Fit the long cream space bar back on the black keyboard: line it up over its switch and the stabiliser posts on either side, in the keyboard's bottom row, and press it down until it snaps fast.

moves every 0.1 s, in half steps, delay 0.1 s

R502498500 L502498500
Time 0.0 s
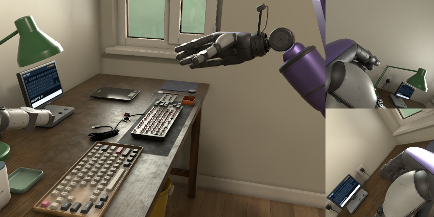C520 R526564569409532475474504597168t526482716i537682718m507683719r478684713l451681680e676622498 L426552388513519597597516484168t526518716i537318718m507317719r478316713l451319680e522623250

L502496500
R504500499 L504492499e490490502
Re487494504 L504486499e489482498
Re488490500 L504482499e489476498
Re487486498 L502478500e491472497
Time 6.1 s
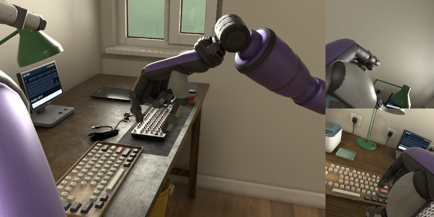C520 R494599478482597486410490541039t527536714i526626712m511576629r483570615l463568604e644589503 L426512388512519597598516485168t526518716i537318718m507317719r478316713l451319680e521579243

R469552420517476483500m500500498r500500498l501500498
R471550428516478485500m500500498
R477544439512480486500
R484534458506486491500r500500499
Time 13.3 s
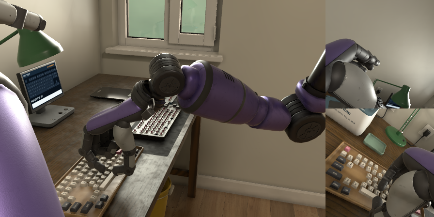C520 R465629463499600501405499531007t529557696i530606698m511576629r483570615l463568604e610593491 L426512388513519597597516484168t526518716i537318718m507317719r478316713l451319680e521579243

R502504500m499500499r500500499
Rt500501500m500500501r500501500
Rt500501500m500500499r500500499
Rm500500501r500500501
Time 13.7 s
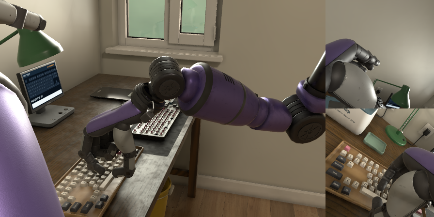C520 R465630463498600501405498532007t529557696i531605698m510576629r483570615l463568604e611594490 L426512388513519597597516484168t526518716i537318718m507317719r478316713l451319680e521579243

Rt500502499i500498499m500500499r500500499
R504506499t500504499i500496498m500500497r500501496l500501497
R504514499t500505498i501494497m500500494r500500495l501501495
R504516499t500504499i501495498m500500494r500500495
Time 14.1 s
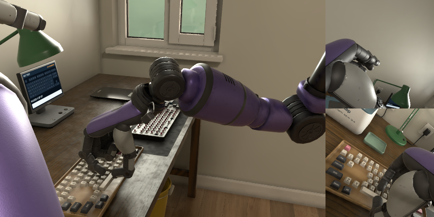C520 R465632463499600501405498532001t530561695i532601696m510576625r483571611l463569601e612594490 L426512388513519597597516484168t526518716i537318718m507317719r478316713l451319680e521579243

R502512500t500499501i500503502m499500504r500500504l500500503
R502508500m499500504r500500504l500499503
R502506500t500497501m500500504l500500503
Rm500501503r500500502l501500502
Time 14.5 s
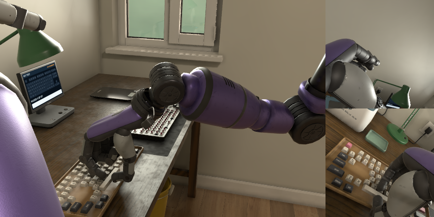C520 R465634463498600501405498532002t529561695i532603698m510576627r483570614l463569602e613594490 L426512388513519597597516484168t526518716i537318718m507317719r478316713l451319680e521579243

hold
Rt500506500i500497501
Ri500496500
Ri500496500
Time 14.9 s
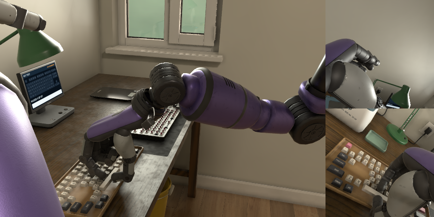C520 R465634463498600501405498532000t529563695i532602698m510576630r483570616l463569604e613594490 L426512388513519597597516484168t526518716i537318718m507317719r478316713l451319680e521579243

Rt500503500i500496500
Ri500496500
Rt500503500i501496500
Rt500499499i500499499
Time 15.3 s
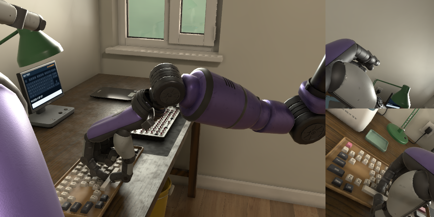C520 R465634463498600501405498532000t529566696i532599699m510576630r483570616l463569604e613594490 L426512388513519597597516484168t526518716i537318718m507317719r478316713l451319680e521579243

Rt500502498i500497497m500500496r500501496l500500497
Rt501504498i500495497m501499494r500500495l501500495
Rr500500495l501501495
Ri500495498m501500494r500500495l501501496
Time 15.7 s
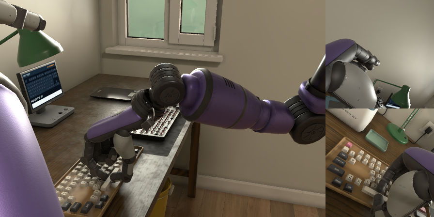C520 R465634463498600501405498532000t529566695i532598698m510576625r483570611l463569600e613594490 L426512388513519597597516484168t526518716i537318718m507317719r478316713l451319680e521579243

Rt501505498m501500494r500501495l501501496
Rm500500495r500501495l501501496
Rm500500495r499501495l500501496
Rm500500495r499501495l500501496
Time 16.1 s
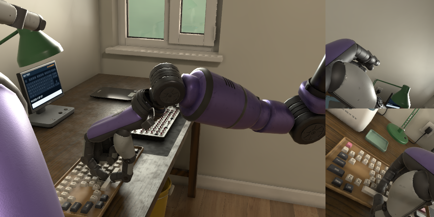C520 R465634463498600501405498532000t529565695i532598698m511576618r483571605l463571595e613594490 L426512388513519597597516484168t526518716i537318718m507317719r478316713l451319680e521579243

R502498500m500500495r499501495l500501496
R502492500m500501496l500501496
R502486500m500502497r500502497l500501497
R502480500e475494507
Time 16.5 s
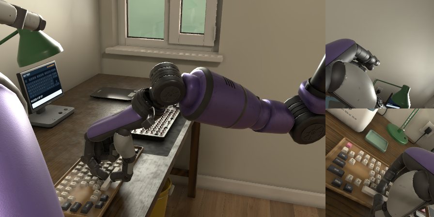C520 R466633463498600501405498532000t529566695i532598698m511577612r483572600l462572590e613594490 L426512388513519597597516484168t526518716i537318718m507317719r478316713l451319680e521579243

R502478502m500502498r500503498l500501499
R503472516
R504468534
R509470561
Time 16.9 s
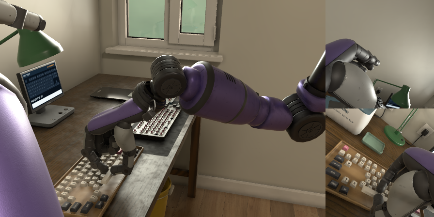C520 R466628466498600501405497532000t529566695i532598698m511579610r483575598l461573589e612593492 L426512388513519597597516484168t526518716i537318718m507317719r478316713l451319680e521579243

R515480583
R521486594498502500500
R523490595498502500500
R527492593
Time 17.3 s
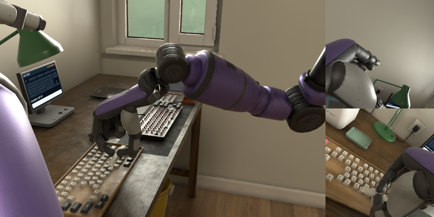C520 R469624484498600501405498532000t529566695i532598698m511579610r483575598l461573589e616590502 L426512388513519597597516484168t526518716i537318718m507317719r478316713l451319680e521579243

R531494592e521474551
R535496591502504500500e523474549
R535494591
R538496589
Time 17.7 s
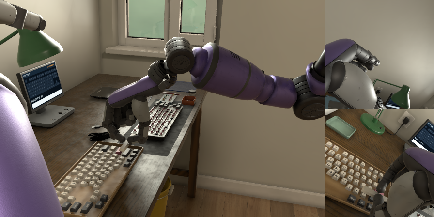C520 R475623504498600500406498533000t529566695i532598698m511579610r483575598l461573589e625584514 L426512388513519597597516484168t526518716i537318718m507317719r478316713l451319680e521579243

R538496589502502500500
R542498588
R544498586
R546498585502504500500
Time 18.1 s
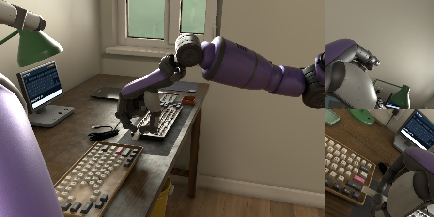C520 R483622524498600500406498533000t529566695i532598698m511579610r483575598l461573589e636577524 L426512388513519597597516484168t526518716i537318718m507317719r478316713l451319680e521579243

R548498585
R550498582
R552500582
R555502579
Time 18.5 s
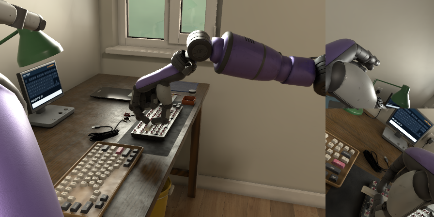C520 R495622545498600501406498534000t529566695i532598698m511579610r483575598l461573589e651568533 L426512388513519597597516484168t526518716i537318718m507317719r478316713l451319680e521579243

R557502577
R553504570
R547508557
R535514538502504498500
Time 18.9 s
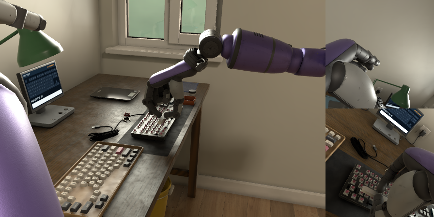C520 R504623559497600500406497534000t529566695i532598698m511579610r483575598l461573589e661562536 L426512388513519597597516484168t526518716i537318718m507317719r478316713l451319680e521579243

R524516522
R512510510
hold
hold
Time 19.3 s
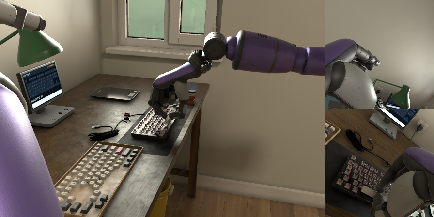C520 R509626564497600500407498535000t529566695i532598698m511579610r483575598l461573589e665560536 L426512388513519597597516484168t526518716i537318718m507317719r478316713l451319680e521579243

R502498498502500498500
hold
R504498499500498500500
R506502499500498502500
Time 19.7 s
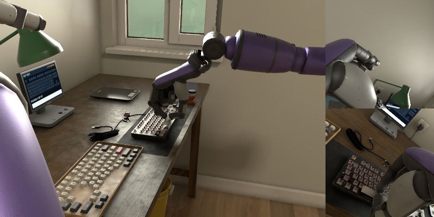C520 R508626564499600501406498535000t529566695i532598698m511579610r483575598l461573589e664560536 L426512388513519597597516484168t526518716i537318718m507317719r478316713l451319680e521579243

R506504499501498504500
R506508499501500506500
R504508499501500506500
R504508497
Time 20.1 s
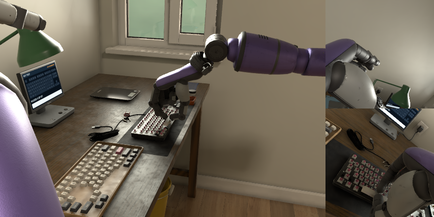C520 R509627564496600502406496534000t529566695i532598698m511579610r483575598l461573589e667560535 L426512388513519597597516484168t526518716i537318718m507317719r478316713l451319680e521579243

R502506500t500505498i501494498r499501500
R502506500
R504504499
R504502499
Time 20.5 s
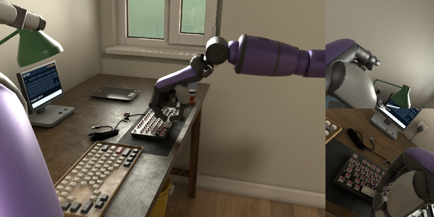C520 R509629564495600502406495534000t529566695i532598698m511579610r482575598l461573589e667561534 L426512388513519597597516484168t526518716i537318718m507317719r478316713l451319680e521579243

hold
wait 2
R502498500500502500500
R502498500500504500500
hold
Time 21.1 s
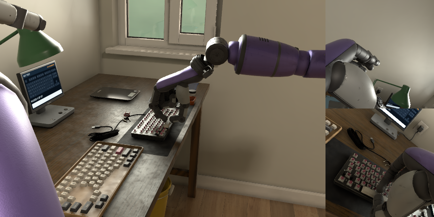C520 R509629564495600502406495535000t529566695i532598698m511579610r482575598l461573589e667562533 L426512388513519597597516484168t526518716i537318718m507317719r478316713l451319680e521579243

R502498500500502500500
hold
hold
Rt500503499i500497498
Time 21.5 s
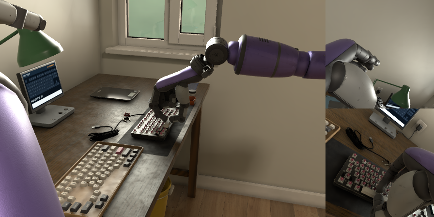C520 R509629564495600502407495536000t529566695i532598698m511579610r482575598l461573589e667562533 L426512388513519597597516484168t526518716i537318718m507317719r478316713l451319680e521579243

R504500499t500501500i500499500
Rt500498500i500502500
Rt500497500i500503500
Rt500496500i500503500
Rt500499500i499503500m500498506r500497504l501498503
Rt501500500m500499510r501495506l501498506
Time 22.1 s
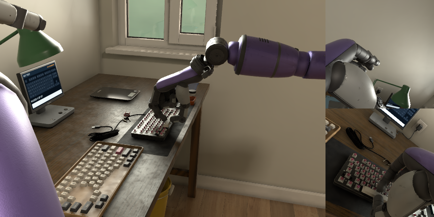C520 R509629564495600502407495536001t528563695i531601698m511579610r482575598l461573589e667562533 L426512388513519597597516484168t526518716i537318718m507317719r478316713l451319680e521579243

Rt501500500m500499510r500497511l501497510
R502498500m500501508r500499507l501498508
Rm499502506r500499505l500500505
Rm500500504r500500504l501500503
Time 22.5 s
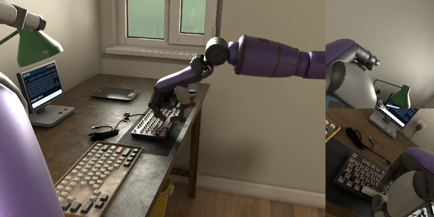C520 R509629564495600502407495536001t529562695i531603699m511577621r483571608l462570599e667562533 L426512388513519597597516484168t526518716i537318718m507317719r478316713l451319680e521579243

Rm500500504r500500504l501500503
Rm500500503r500500504
R502494500m499500503r500500504l501499502
R502486500m499499503
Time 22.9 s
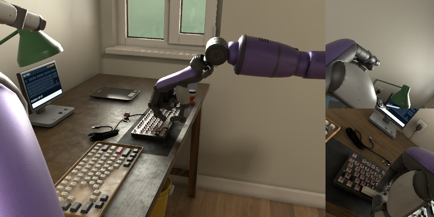C520 R509629564495600502407495536002t529562695i531603699m511578626r483570614l462570603e667562533 L426512388513519597597516484168t526518716i537318718m507317719r478316713l451319680e521579243

R511484502500500502500l501499502
R522488510m500499502
R527494513501500504500i500499499
R523500514i501499499m499500501
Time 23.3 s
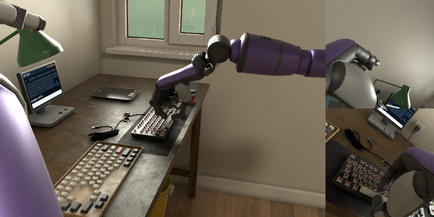C520 R511626565494600502407494536001t529562695i531603699m511576629r483570616l463568604e669561533 L426512388513519597597516484168t526518716i537318718m507317719r478316713l451319680e521579243

R518508507i501499500
R509510503
R504514499
R502514498500500500500
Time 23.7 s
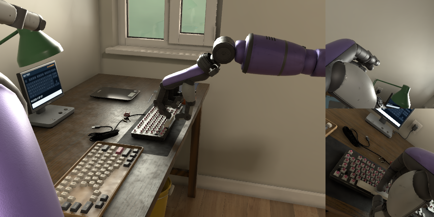C520 R514628567493600502407493536001t529562695i532602698m510576629r483570616l463568605e673560532 L426512388513519597597516484168t526518716i537318718m507317719r478316713l451319680e521579243

R504514497
R506516497
R506522497
R508524497m499500501
